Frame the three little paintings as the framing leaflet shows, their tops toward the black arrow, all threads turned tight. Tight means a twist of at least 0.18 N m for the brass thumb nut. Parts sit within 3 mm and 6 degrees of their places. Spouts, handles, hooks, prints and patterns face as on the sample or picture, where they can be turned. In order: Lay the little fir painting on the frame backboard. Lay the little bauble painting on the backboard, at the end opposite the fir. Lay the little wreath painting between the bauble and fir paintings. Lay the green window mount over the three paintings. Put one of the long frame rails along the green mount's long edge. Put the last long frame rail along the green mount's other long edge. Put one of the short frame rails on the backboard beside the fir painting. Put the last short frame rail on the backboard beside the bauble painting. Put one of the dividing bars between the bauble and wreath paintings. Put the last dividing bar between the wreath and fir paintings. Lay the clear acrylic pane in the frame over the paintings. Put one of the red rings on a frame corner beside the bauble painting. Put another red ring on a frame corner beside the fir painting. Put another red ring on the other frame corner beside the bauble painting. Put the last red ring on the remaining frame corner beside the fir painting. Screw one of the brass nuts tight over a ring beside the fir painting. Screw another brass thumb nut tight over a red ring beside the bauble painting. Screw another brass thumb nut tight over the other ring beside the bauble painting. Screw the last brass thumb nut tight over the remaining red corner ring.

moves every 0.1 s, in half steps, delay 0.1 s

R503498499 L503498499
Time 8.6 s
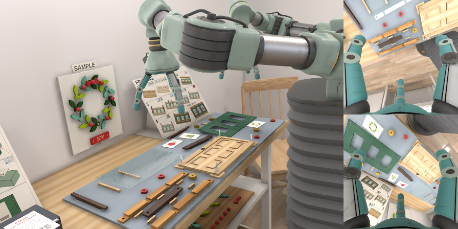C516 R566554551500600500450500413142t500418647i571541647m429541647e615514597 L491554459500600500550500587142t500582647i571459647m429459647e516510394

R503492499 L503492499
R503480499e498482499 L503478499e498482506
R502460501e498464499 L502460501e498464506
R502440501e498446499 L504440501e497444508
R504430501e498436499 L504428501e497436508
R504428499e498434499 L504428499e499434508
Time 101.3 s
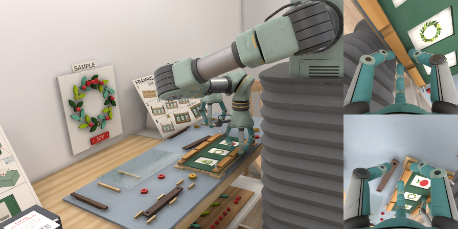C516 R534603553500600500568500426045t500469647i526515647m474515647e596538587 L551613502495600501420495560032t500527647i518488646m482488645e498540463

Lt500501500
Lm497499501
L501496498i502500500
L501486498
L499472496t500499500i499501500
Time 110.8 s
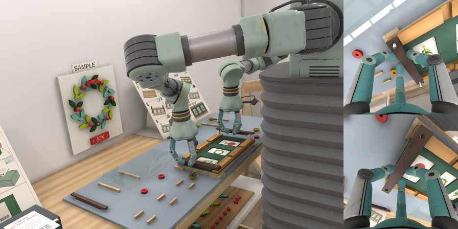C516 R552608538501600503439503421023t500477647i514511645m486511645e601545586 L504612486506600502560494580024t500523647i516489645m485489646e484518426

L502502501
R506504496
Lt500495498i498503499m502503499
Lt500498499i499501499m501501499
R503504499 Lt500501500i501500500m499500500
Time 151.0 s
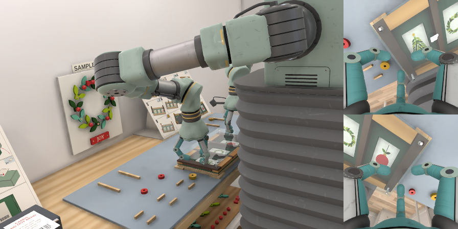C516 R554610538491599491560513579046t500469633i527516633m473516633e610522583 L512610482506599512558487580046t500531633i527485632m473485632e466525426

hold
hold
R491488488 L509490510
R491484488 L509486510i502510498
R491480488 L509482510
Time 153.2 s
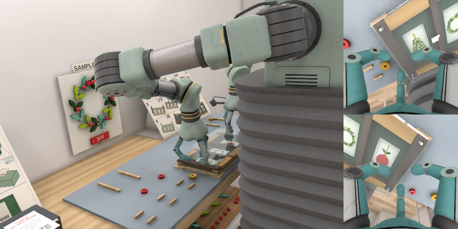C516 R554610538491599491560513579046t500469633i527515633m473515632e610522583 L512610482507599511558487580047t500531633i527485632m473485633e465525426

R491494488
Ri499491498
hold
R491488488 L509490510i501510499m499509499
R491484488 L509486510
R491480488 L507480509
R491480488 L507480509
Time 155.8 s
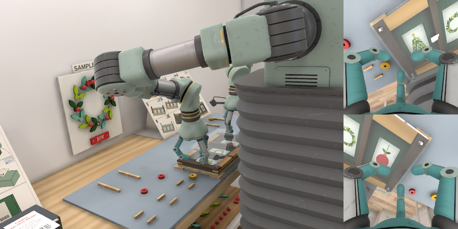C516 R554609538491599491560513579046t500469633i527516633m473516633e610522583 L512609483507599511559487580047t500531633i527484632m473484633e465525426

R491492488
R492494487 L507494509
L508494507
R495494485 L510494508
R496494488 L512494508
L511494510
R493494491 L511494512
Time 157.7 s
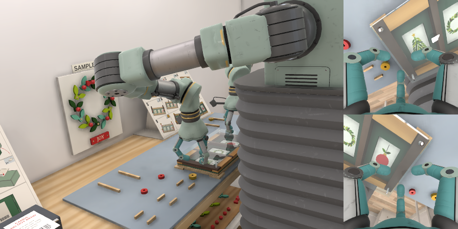C516 R554610538491599491560513579046t500469633i527516633m473516633e610522583 L512610483507599511559487580047t500531633i527484633m473484633e465525426

R491502488 L509506510
R491508488i498490497 L510512508504502499500
R491512488 L510516508
R491510488 L508512507
R491504488499498502500 L507506509
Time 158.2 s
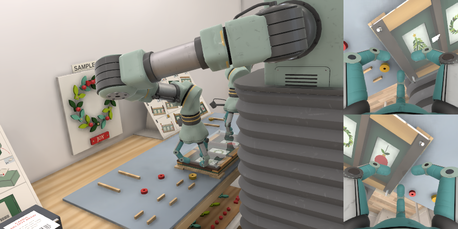C516 R554612538491599491560513579046t500469633i527516633m473516633e610523583 L512612483507599512559486580047t500531633i527484633m473484633e466527426

R493498491 L504500506505500498500
R497494497496498505500 L502496501508500494500
R501492503493500508500 L498494495511500493500
R506492506490500511500m502490497 L493494489513502492500
R508484507490500509500 L493484489512502491500m501506498
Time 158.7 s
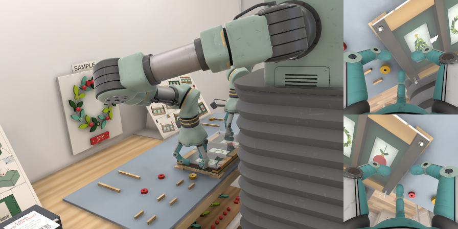C516 R555612539489599489559515579044t500469633i527512632m472512632e611524583 L511613482509598515558482579045t500531633i527487632m473487632e465528423

R507470505491500507500 L495466490i500506498m500505498
R503454503i500496499m501495498 L498450495i501505498m500501499
R502446501i501506502m500505501e513466505 L499440497503500499500i502503499m500499500
R502452501i501509503m499508503 L501448498i500496501m500495501
R503470499m499509503 Li500492502m500494502
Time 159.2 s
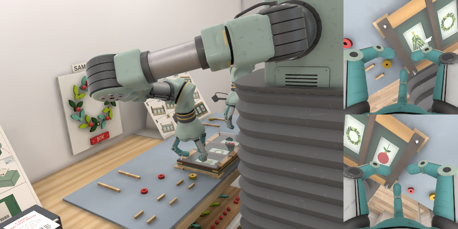C516 R555606540485598484558522578041t500469633i526509631m474508630e619521583 L510606481512597520558477578043t500531633i528495630m473491631e464525416

L501484496i499492502m500494502
Ri501502500m500503500 Li499494501
hold
Rm500501500
hold
hold
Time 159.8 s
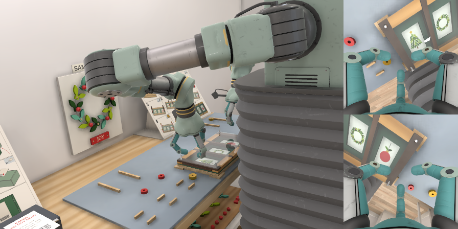C516 R555603540486598484559522578046t500469633i527516633m474515632e619518583 L510603481513597520558476578046t500531633i526485632m473485633e463523416

R499496496 L499498497
R498498495 L498500495
hold
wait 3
R515500501503506497500t500503500i496498500m504498500
R533504503505514493500
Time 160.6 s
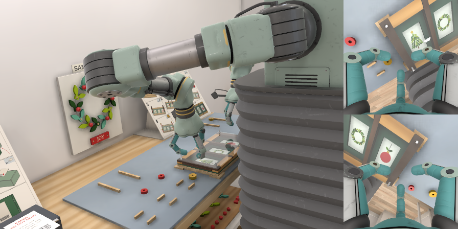C516 R555603540486598484559521578046t500469633i527516633m474515632e618518583 L510603480513597520558476578046t500531633i526485632m473485633e463523415

R559510508509528486500t500505500i496498500m504497500
R581516511511540481500t500501500i499500500m500499500
R593520513514548477500t500503499i497498499m503498499
R593520513515548480500t500502500i498498500m502499500
R579516511514540484500t500501499i498498499m503499499
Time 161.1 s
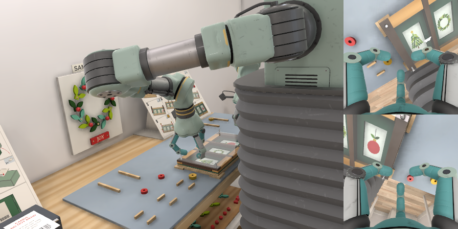C516 R566606542492599491574511566037t500474633i523514632m477513632e624519583 L510603480513597520558476578046t500531633i526485632m473485633e463523415

R559512508513530488500t500501500i499499500m501500500
R535506504t500501499i498499499m502499499
Rt500501501i499500501m500500501
R505498498t500501499i498499499m502499499
Rt500500501i500500501m499500501
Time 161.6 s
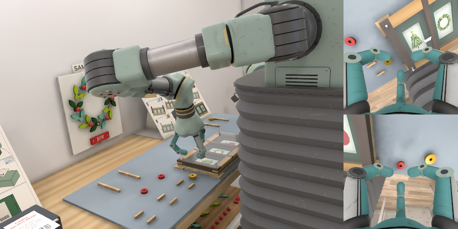C516 R578609544500600500586500551031t500476632i520512632m480512632e629521583 L510603480513597520558476578046t500531633i526485632m473485633e463523415

R501496498500500500500
Ri501501501
hold
R501508498
R501528496500502500500
R501546496
R501552496e482522498
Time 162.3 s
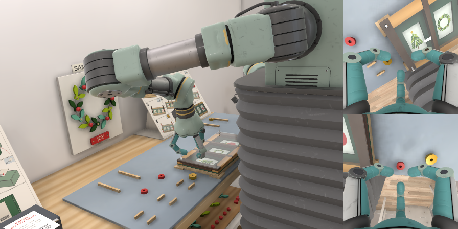C516 R578611544500600500587500550032t500476633i521512633m479512633e629522583 L510603480513597520558476578046t500531633i526485632m473485633e463523415

R501548498e480522495
R501542498
R501534496
R501520496
hold
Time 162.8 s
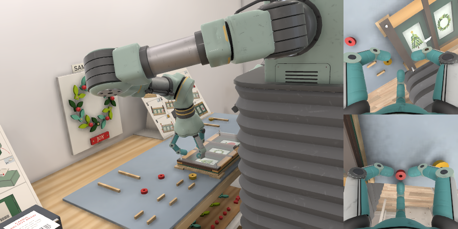C516 R578621544500600500587500550032t500476633i521512633m479512633e626526582 L510603480512597520558476578046t500531633i526485632m473485633e463522415

hold
Rt500505500i496498500m504498500
Ri496497500
Rt500505500i496497500m505498500
Rt500504500i496497500m505498500
Rt500503500i496497500m504498500
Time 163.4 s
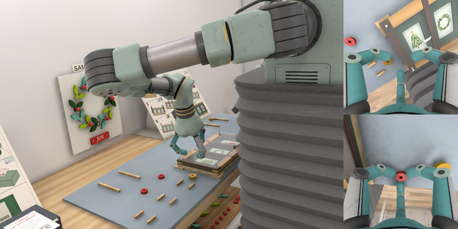C516 R578621544500600500587500550023t500481633i517510633m483510633e626527582 L510603480513597520558476578046t500531633i526485632m473485633e463522415

Rt500504500i496498500m503498500
Rt500500499i498499499m502499499
Rt500502497i496498496m504497496
R501496498
R501482498t500504498i495497497m505497497
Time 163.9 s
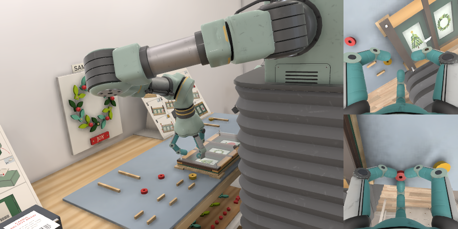C516 R578621544500600500587500550018t500483632i515508633m486508633e626527582 L510603480513597520558476578046t500531633i526485632m473485633e463522415

R501462498
R501440498
R501426498t500503499
R501428498
R501440498
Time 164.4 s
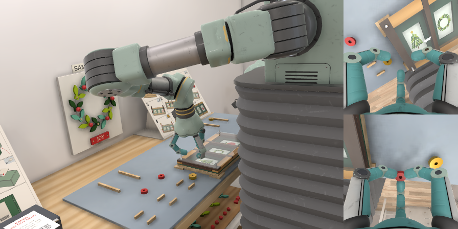C516 R578614544500600500587500550017t500483632i514508632m486508632e628523582 L510603480513597520558476578046t500531633i526485632m473485633e463522415

R501462498
hold
hold
hold
hold
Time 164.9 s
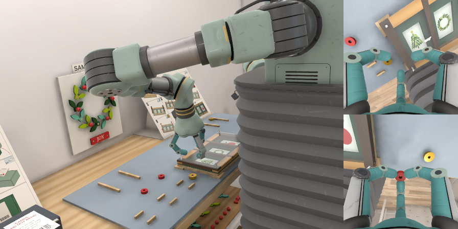C516 R578606544500600500587500550017t500483632i514508632m486508632e630519582 L510603480513597520558476578046t500531633i526485632m473485633e463522415

R488496479
R470496458
R445496426e387520503
R424496401
R414496383
R413494380
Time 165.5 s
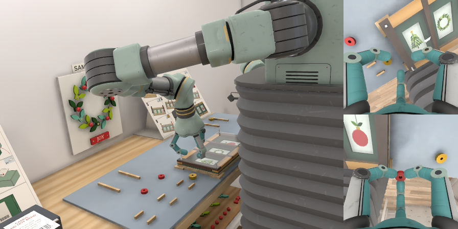C516 R571606535500600500587500550017t500483632i514508632m486508632e616522583 L510603481512597520558477578046t500531633i526485632m473485633e463522415

R430496397
R448496425
R472498454
hold
hold
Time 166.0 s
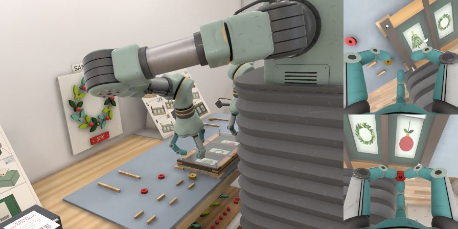C516 R557606517500600500587500550017t500483632i514508632m486508632e589529576 L510603480513597520558476578046t500531633i526485632m473485633e463522415

hold
hold
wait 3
R502498501
hold
hold
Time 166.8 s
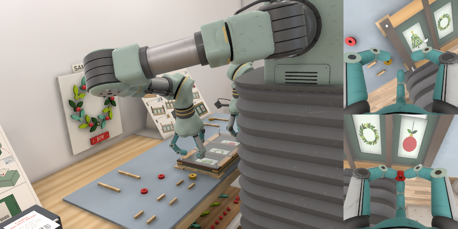C516 R557606516500600500587500550017t500483632i514508632m486508632e588529576 L510603480513597520558476578046t500531633i526485632m473485633e463522415

hold
hold
B500495500
B500486500
B500474501
B500464501
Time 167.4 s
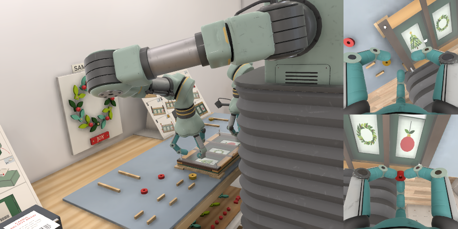C516 R558606518500600500587499550017t500483632i514508632m486508632e589529578 L511603482513597521558476578046t500531633i526485632m473485633e465522417

B500454500
Ri496496498m504498498 B500446500
B500440500
B500435501
B499432500
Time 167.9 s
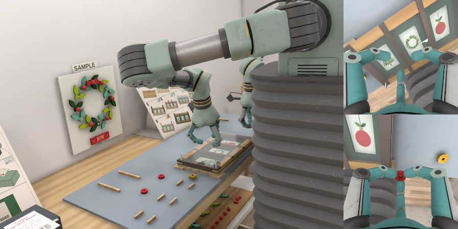C516 R574606539500600500587500550017t500483632i515507633m486508632e603529597 L527603503513597520558476578046t500531633i526485632m473485633e479522436

B499431500
B500431500
B500433500
B500437501
B500443500
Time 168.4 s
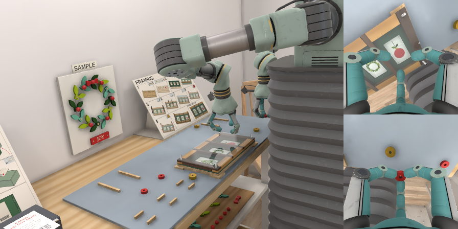C516 R595606567500600500587500550017t500483633i515507633m486508632e623529624 L548603531512597520558477578046t500531633i526485632m473485633e499522462

B500450500
B500458500
B500468501
B500479500
B499490500
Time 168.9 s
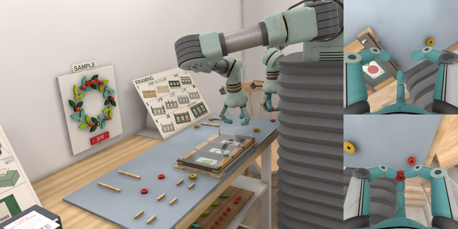C516 R608606584500600500587500550017t500483633i515507633m486508632e637529643 L561603548512597520557477578046t500531633i526485632m473485633e514522481

hold
hold
R501496496
hold
Rt500504498i495498497m504498499
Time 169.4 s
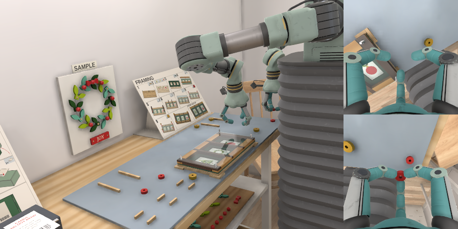C516 R608606584500600500587500550017t500483633i515507633m486508632e639529645 L561603548513597520557476578046t500531633i526485632m473485633e515522483

hold
hold
hold
hold
R491498482 L486498485t500496500i496502500m505503500
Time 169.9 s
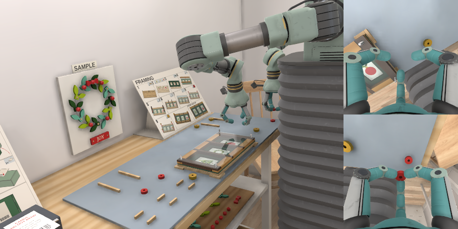C516 R608606585500600500587500550017t500483632i514508633m486508633e639529645 L561603549512597520557476578046t500531633i526485632m473485633e515522483

R479498463 L470500470497500501500
R457500434 L442502448495500502500i496502500
R441500409 L420504427494500504500i499500500m501501500
R425502387 L400504410494500504500t500496499i497502499m504502498
R419502374 L390506398492500506500t500499500i499500500m501500500
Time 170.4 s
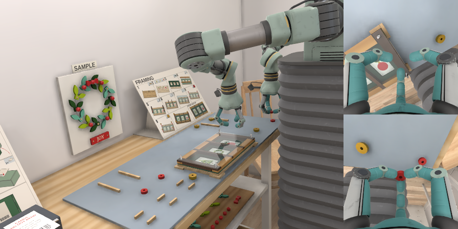C516 R601606575500600500587500550017t500483632i514508633m486508633e629532640 L552604541511598518558479579037t500527633i523487632m478488633e515520475

R415500367 L386504395492500506500t500498499i497502498m504502498
R417500367t500503498m505497497 L386504395492500506500t500499501i499500501m500500501e514464401
R417500367 L386504396492500506500t500499500i498501500m502501500e518472407
R418502372 L386504396491500507500i500500501m498499501e520476420
R422500377 L386506396489500507500t500499500e521484429
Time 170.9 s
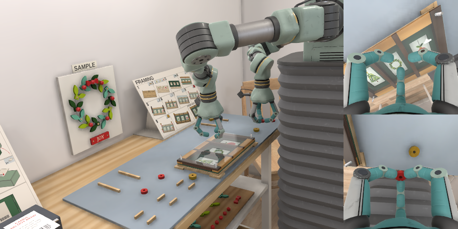C516 R584607548501600500587499550017t500483632i514508633m486508633e604537618 L528606520508599513558485580031t500525632i520488632m481489632e516514453

R429500388 L384506396489500507500e521484435
R443500410 L384504396492500506500e519486447
R459500435 L386506396492500506500e518492455
R477498462 L386504396491500507500
L387502399489500507500
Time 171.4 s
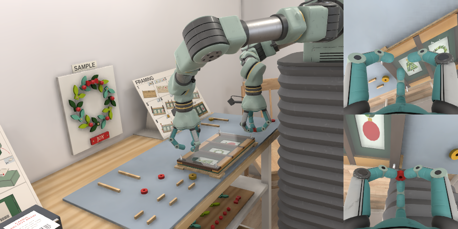C516 R571608529501600500587499550017t500483632i514508633m486508633e591539596 L505608498504600507559492581032t500524632i520488632m479488632e521511439

L392502403491500507500
L402504411492500506500
L421502428494500504500
L443500446494500504500
L468498470
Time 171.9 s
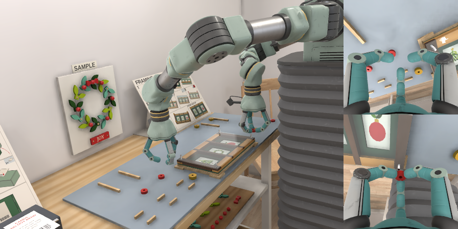C516 R570607527500600500587500550017t500483632i514508633m486508633e590539594 L484609480501600501559498581032t500524632i520488632m479488632e523511434

hold
hold
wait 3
R504498501 L504496501
L505496504
R503498503
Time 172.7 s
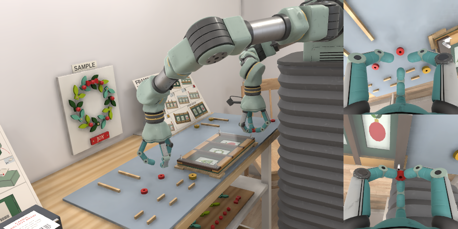C516 R570607527500600500587500550017t500483632i514508633m486508633e590539594 L481609477500600500559500581032t500524632i520488632m479488632e523512434

hold
hold
Rt500502499i496496497m505497496
L504496499
hold
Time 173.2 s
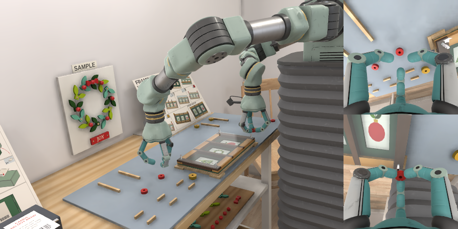C516 R570607528500600500587500550017t500483632i514507633m487508632e590539594 L481609478500600500559500581032t500524632i520488632m479488632e523511435

R498502499 L505510498
R490506499 L504530495
R489508500502500501500 L503546492
R492506499 L503550492
R498506499 L502546494
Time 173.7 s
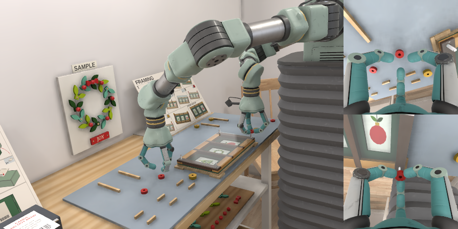C516 R569609528500600500587500550017t500483633i515507633m487507632e590539594 L481614477500600500559500581032t500524632i520488632m479488632e523513435

R503510499499500502500 L503540497
R504510501 L504528499
R504506501
hold
hold
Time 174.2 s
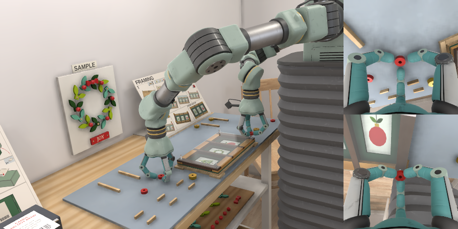C516 R568610528500600500587500550017t500482633i515507632m487507632e591541593 L481621476500600500559500581032t500524632i520488632m479488632e522518438

Lt500499500i499501500m501501500
Rt500504498i495498497m503497498 L502496501t500495500i496503500m504502500
hold
Lt500496500i496502500m504502500
Lt500497500i496502500m504503500
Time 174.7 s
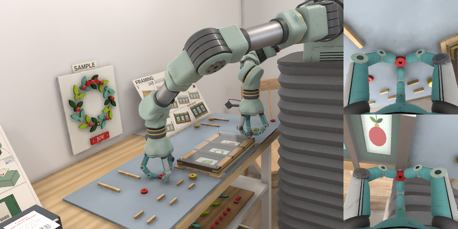C516 R568611528500600500587500550017t500483633i514507632m486507632e591541593 L481621476500600500559500581024t500519632i517490632m482489633e522518438

Lt500497500i496502500m504503500
Lt500497500m504502500
Lt500500499i499501499m502501499
Lt500499498i496502497m504502497
L504482501
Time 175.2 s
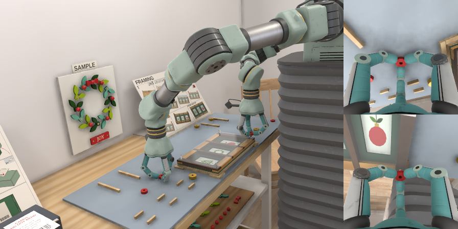C516 R568610528499600500587500550017t500483633i514507632m486507632e591541593 L481621476500600500559500581018t500517632i514492633m485491633e522518438

L506460502t500497498i495502497m505503497
L518436510t500497499i496502498
L536422525
L564432548
L588452569
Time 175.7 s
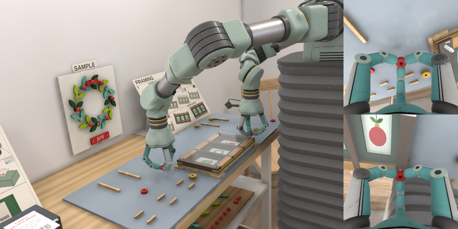C516 R568610528500600500587500550017t500483633i514507632m486507632e591541593 L484612478500600500559500581017t500517632i514493632m486492632e523514435

L593472573
L582484563
L554490540
Rt500503498m504499498
Ri497498498m503499499 L513496507
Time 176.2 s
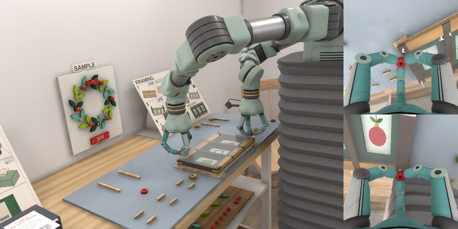C516 R568610528500600500587500550017t500483633i514507632m486507632e591541593 L499607490499600500559501581017t500517632i514493632m486492632e523511435

Rt500503499
hold
hold
R502504501 L499504510501500498500
R502508501 L494512517
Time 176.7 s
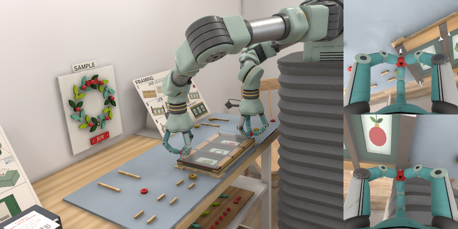C516 R568610528500600500587500550017t500483633i514507632m486508633e591541593 L499607491500600500559500581017t500517632i514493632m486492632e523511435

R502512501t500503498 L493512519
R502512501m504498498
L502506505
R504504501m503498498 L504510499
Rt500501500i499499500m501499500
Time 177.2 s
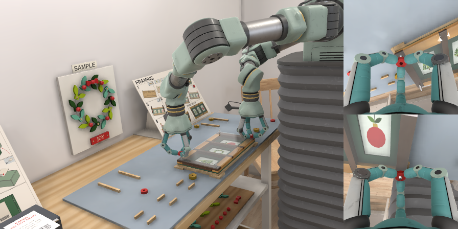C516 R568613528500600500587500550017t500483633i514507632m486508633e591542593 L498610493501600500559499581017t500517632i514493632m486492632e521512438

Rt500499500i501500500m499500500
Rt500498500i502501500m498501500 L502500501
Rt500496500i503502500m497502500
Rt500495500i504502500m496503500
Rt500493501i505503500m495504500
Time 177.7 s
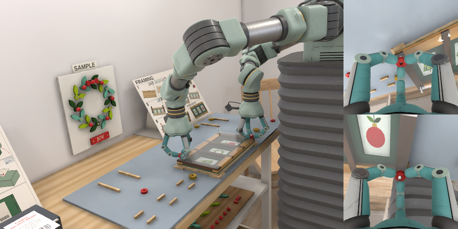C516 R568613528500600500587500550023t500480633i517509633m484509633e591542593 L498611493501600500559499581017t500517632i514493632m486492632e521513439

Rt500494500m496503500
Ri502502500
R503498499
R503496499t500501500
R503486499t500502500
R504472501
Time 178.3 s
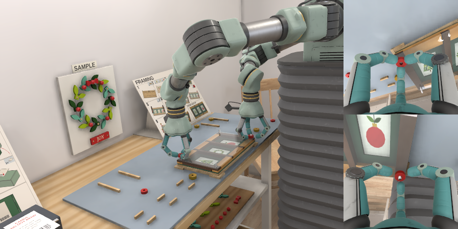C516 R568613528499600500587500550034t500474633i521512633m479512633e591542593 L498611493501600500559499581017t500517632i514493632m486492632e521513439

R511460512
R521458531t500501500
R545470566
R566484602
R585496627
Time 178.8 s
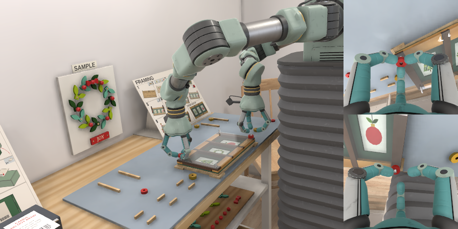C516 R571607531499600500587500550032t500476633i521512633m479512633e591538598 L498611493501600500559499581017t500517632i514493632m486492632e521513439

R595502639
R598504643e606492633
R596504644e620488629
R597504642501500498500
R595502641
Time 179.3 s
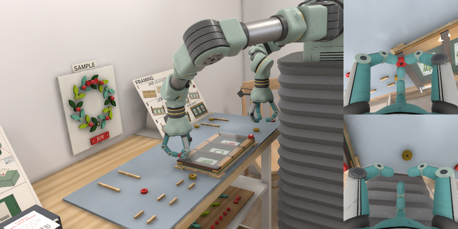C516 R588607559499600500587501550032t500476633i521512633m479512633e610536624 L498611493501600500559499581017t500517632i514493632m486492632e521513439

R594502637
R587502628
R570502603
R552500575
R532500543
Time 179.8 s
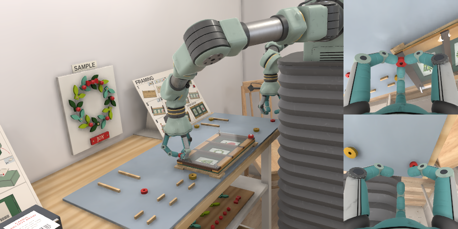C516 R606608585500600500587500550032t500476633i521512633m479512633e639530644 L498611493501600500559499581017t500517632i514493632m486492632e521513438

hold
hold
R502498501
R502498501
hold
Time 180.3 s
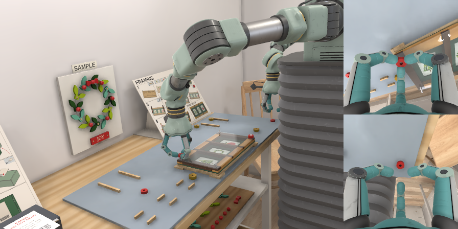C516 R609609591500600500587500550032t500476633i521512633m479512633e646529647 L498611493501600500559499581017t500517632i514493632m486492632e521513438

R502510501 L504500501
R503528499 L503508499
R503546499 L503510499499500502500
R503552499 L503508499
R503550499 Lt500499499i498501499m502502499
R503544499500500500500 Lt500500499i499500500m501500500
